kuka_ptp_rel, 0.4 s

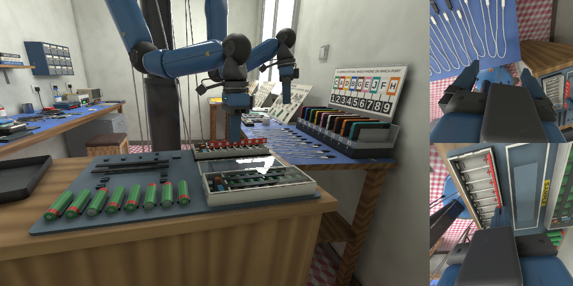R joints -29 20 79 0 -97 -42, 498 18 936, 1 1 -100, 95 -32 0, 3. L joints 26 -6 123 0 -109 15, 379 360 1007, 13 6 -99, 65 -76 4, 94. Torso joints 816. Base. Camera 926 -296 1102, -81 48 -33, 51 86 1

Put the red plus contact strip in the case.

R: PTP_REL {A1 -0.75, A2 0.43, A3 -1.11, A4 0.09, A5 1.02, A6 0.93}
R: GRIP(0.0)
L: PTP_REL {A1 0.11, A2 0.04, A3 -0.08, A4 0.05, A5 0.03, A6 -0.09}
